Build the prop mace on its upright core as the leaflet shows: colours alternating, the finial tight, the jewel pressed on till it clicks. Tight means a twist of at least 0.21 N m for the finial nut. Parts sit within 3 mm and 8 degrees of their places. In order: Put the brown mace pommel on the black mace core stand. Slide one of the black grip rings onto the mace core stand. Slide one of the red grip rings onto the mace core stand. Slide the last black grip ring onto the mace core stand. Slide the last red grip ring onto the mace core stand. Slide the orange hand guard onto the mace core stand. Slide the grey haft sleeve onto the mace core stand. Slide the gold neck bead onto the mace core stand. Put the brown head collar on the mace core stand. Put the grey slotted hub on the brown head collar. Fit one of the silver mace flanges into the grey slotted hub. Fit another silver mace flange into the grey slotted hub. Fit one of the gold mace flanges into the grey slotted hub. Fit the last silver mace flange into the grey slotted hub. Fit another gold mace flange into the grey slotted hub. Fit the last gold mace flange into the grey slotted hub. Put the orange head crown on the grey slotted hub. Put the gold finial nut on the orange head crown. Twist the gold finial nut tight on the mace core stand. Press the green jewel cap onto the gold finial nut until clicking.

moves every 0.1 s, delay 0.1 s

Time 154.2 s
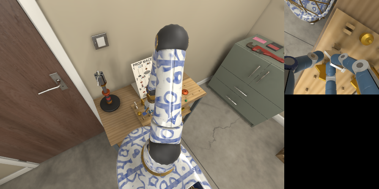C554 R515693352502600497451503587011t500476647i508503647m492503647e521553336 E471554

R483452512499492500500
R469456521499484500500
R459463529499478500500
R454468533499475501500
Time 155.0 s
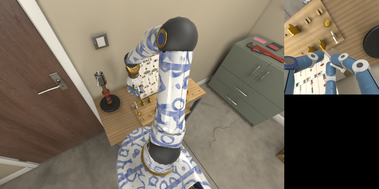C554 R486660372503600498414504550011t500476647i508503647m492503647e521544323 E471554

R461455522500473500500
R464449519500473501500
R469446513500474501500
R471443510500473500500
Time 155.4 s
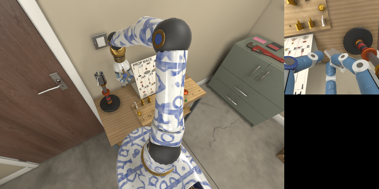C554 R470640381504600499401504513011t500476647i508503647m492503647e519545326 E471554

R469445511500472500500
R465451514500472500500
R459468520500473500500
R454484524500474501500
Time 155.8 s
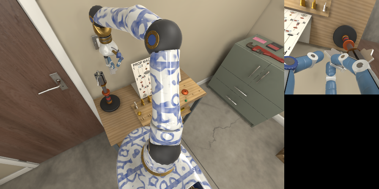C554 R456618386504600501404504473011t500476647i508503647m492503647e513547328 E471554

R461497522500480500500
R474502516501488500500
R487502508501494500500
hold
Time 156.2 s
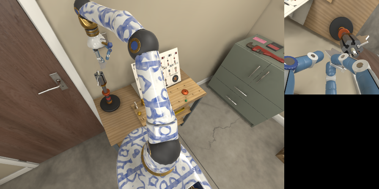C554 R442616394504600501414504450011t500476647i508503647m492503647e501558338 E471554

hold
R500500500501500501500
hold
hold
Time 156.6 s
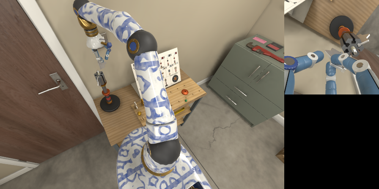C554 R441616394503600502414504449011t500476647i508503647m492503647e500559338 E471554

hold
R501500498
R501501496
R501501494
R501501494
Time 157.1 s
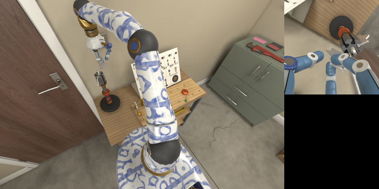C554 R442616393503600502414504449011t500476647i508503647m492503647e501558338 E471554

R502501494
R502502495
R501502495
R501501495
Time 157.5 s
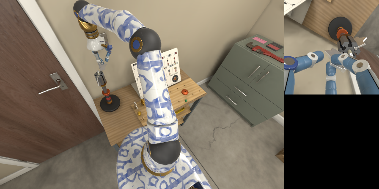C554 R442617391503600502414504449011t500476647i508503647m492503647e502556336 E471554

R502501494500499499500
R502502495
R501503496
R500505498
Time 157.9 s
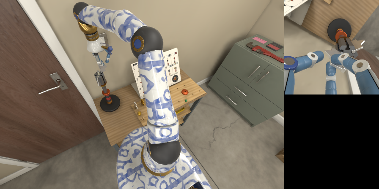C554 R443618389504600502415504448011t500476647i508503647m492503647e503555335 E471554

R500505499
R500505500
R501506500
R501505500
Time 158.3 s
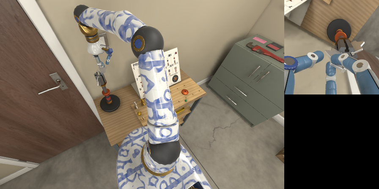C554 R443620388504600502415504448011t500476647i508503647m492503647e504555335 E471554

R500502500
hold
hold
hold
R500510500e504503504
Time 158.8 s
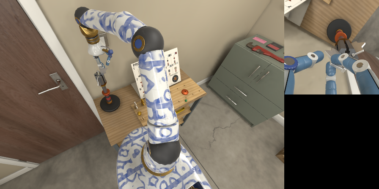C554 R443622388504600502415504448011t500476647i508503647m492503647e504555335 E471554

R500521500
R500527500
R500526500
R500520500
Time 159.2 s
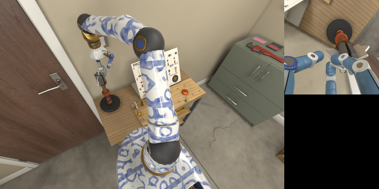C554 R443629388504600502415504448011t500476647i508503647m492503647e505557337 E471554

R500513500
R500506500
hold
hold
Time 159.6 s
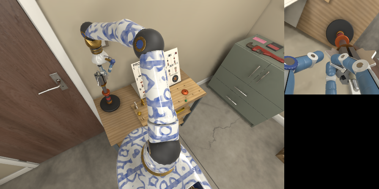C554 R443635388504600502415504448011t500476647i508503647m493503647e505558338 E471554

R501500500i498500499m502500499
Ri499500500m501500500
R502500501i500500499m500500499
R502498501t500498500i500500499m500500499
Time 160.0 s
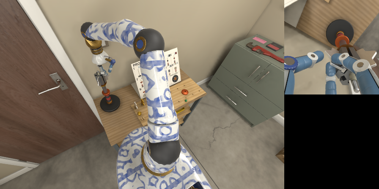C554 R443636388504600502415504448013t500476647i509503647m491503647e505558338 E471554

R503491501t500497500i501501499m499501499
R504481501t500496500i501501500m499501500
R506470498t500494500i506504500m494504500
R509469494500502500500t500496500i510507500m490507500
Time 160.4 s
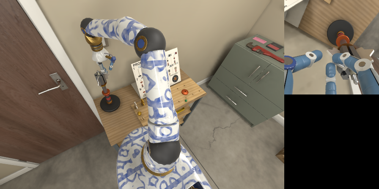C554 R445630388504600502415504448017t500472647i511504647m490504647e506557337 E471554

R521493495500511500500t500499500i510507500m490507500
R533524497500520500500t500502500
R540542500500525500500t500504500
R541547500500525500500t500504500i501501500
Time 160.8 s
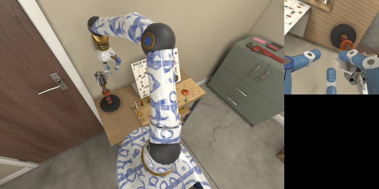C554 R455632387504600502406504466034t500471647i520511647m480511647e511551333 E471554

R542548498500526500500t500505500e519500501
R544547496500526500500t500503500m500501500
R547544492500526500500
R548541488500526500500
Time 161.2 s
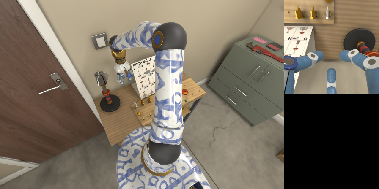C554 R474652386504600500400504504032t500476647i521512647m479512647e519551333 E471554

R550537485500526500500
R551534483500525500500
R551532481500525500500
R552532480500525500500
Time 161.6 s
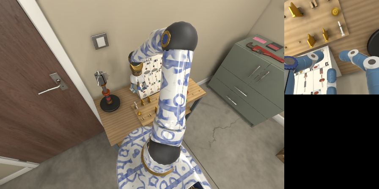C554 R496668379503600499409504542032t500476647i521512647m479512647e525549331 E471554

R552532480500525500500
R552532481500525500500
R550531481500525500500
R546529482500523500500
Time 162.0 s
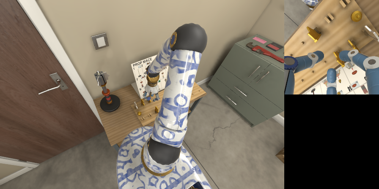C554 R518682371502600498431503572032t500476647i521512647m479512647e532551331 E471554

R536523486500517499500
R524515491500511499500
R512507495500506499500
R504502498
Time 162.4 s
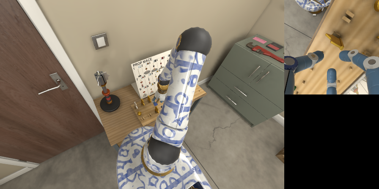C554 R531691366502600497450503586032t500476647i521512647m479512647e537554334 E471554

hold
hold
R495505493500499500500
R491511487
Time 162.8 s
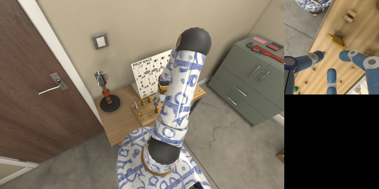C554 R532692366502600497450503587032t500476647i521512647m479512647e537555334 E471554

R490515486500498500500
R492516489
R496515494
R499514498
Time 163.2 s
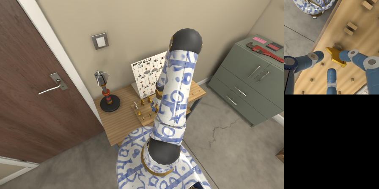C554 R528698360502600497448503586032t500476647i521512647m479512647e533557338 E471554

R500508500
hold
hold
hold
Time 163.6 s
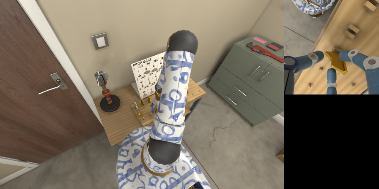C554 R528701360502600497448504586032t500476647i521512647m479512647e531560341 E471554

Ri491495500m509495500
Ri491495501m509494501
Ri490495500m510494500
Ri490494498m510494498
hold
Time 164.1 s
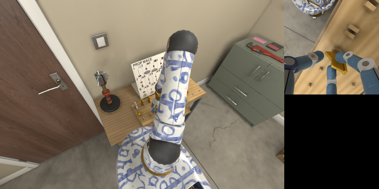C554 R528701360502600497448503586020t500476647i513507648m487507648e531560341 E471554

hold
Ri492497497m507497497
Ri489497496m510497496
Ri486497494m513497494
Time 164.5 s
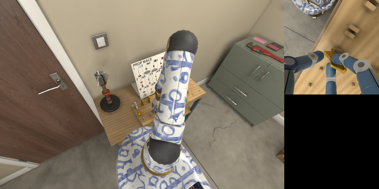C554 R528701360502600497448503586013t500476647i509503647m491503647e531560341 E471554

Ri485497493m516497492
Ri483498491m518498490
Ri482499490m520498489
R500498500
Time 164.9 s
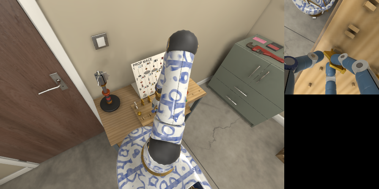C554 R528701360502600497448503586011t500476647i508503647m492503647e531560341 E471554

R500489500
R500477500
R499463500
R496453501
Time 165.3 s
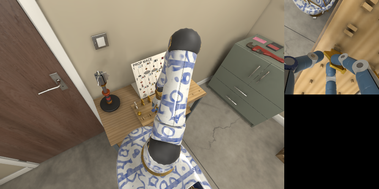C554 R528696360502600497449503586011t500476647i508503647m492503646e532556337 E471554

R482452507499497501500
R466455514499495501500
R455461520499493500500e487488486
R449467522500492500500
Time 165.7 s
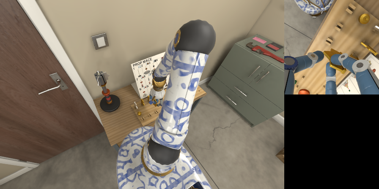C554 R520676363502600497445503584011t500476647i508503647m492503646e531545323 E471554

R448469522500492501500
R447467522500492501500
R450463519500491501500
R453458515500491501500
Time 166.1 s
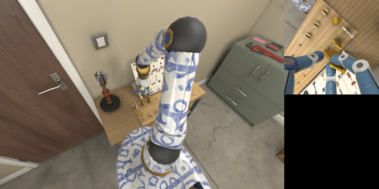C554 R499662372503600498436503577011t500476647i508503647m492503646e524543322 E471554

R458454510499492500500
R462449508500492500500
R467445504500492501500
R470443501500491501500
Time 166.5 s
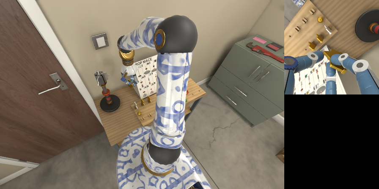C554 R481642377503600498427504568011t500476647i508503647m492503646e519541319 E471554

R467447501500491500500
R461453504499491500500
R454468508499491500500
R451484512500492500500e479520529
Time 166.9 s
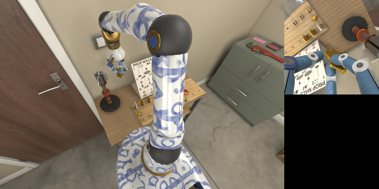C554 R466620378503600498419503558011t500476647i508503647m492503646e514540317 E471554

R458497511500494500500
R471502509500496500500
R485502504
hold
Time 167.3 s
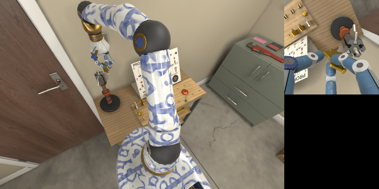C554 R449616381504600498413504550011t500476647i508503647m492503646e505547327 E471554

hold
R501500501
hold
hold
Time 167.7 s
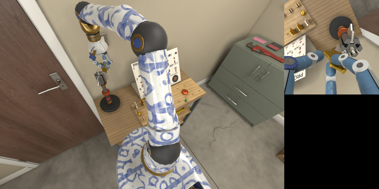C554 R447616382503600498413504550011t500476647i508503647m492503646e505548327 E471554

R499500499500500501500
R498501498
R497502497
R497503496
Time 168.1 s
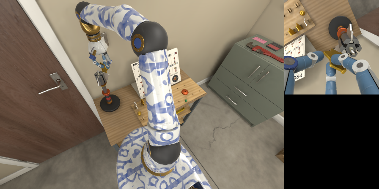C554 R447616381503600498413503550011t500476647i508503647m492503646e505548327 E471554

R497503496
R496502496
R496502496
R497502496501500501500
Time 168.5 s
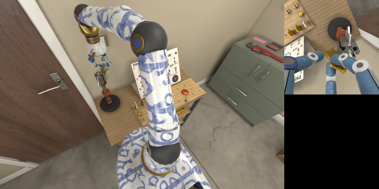C554 R445617380503600498413503550011t500476647i508503647m492503646e504548327 E471554

R497502496
R497502497
R497504498
R499505498
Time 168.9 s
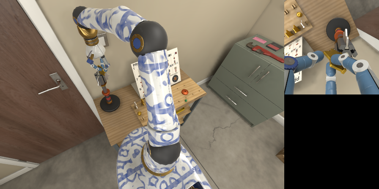C554 R444618378502600499413502550011t500476647i508503647m492503646e504547326 E471554

R500505499
R500505500
R500506500
R500505500
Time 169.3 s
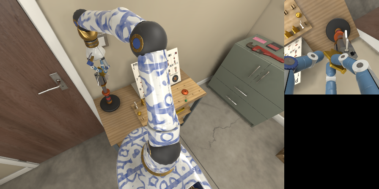C554 R444621378502600499413502550011t500476647i508503647m492503646e504547326 E471554

R500503500
hold
hold
hold
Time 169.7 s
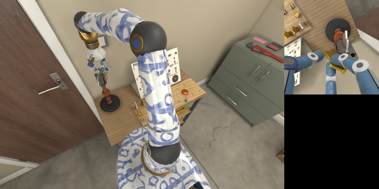C554 R444623378502600499413502550011t500476647i508503647m492503646e504547326 E471554

R500510500
R500521500
R500526500
R500526500
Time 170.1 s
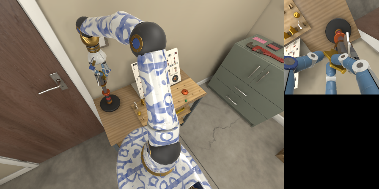C554 R443628378502600499413502550011t500476647i508503647m492503646e504548327 E471554

R500521500
R500513500
R500506500i497501499m503500499
Ri495501498m505501498
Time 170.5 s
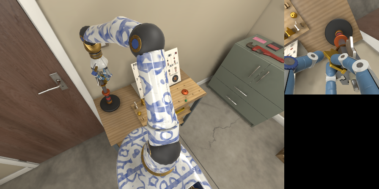C554 R444636378502600499413502550011t500476647i508503646m492503646e503550329 E471554

Ri493502496m507501496
Ri489502495m510501495
Ri491502496m508499496
R500500500i497500499m503500499
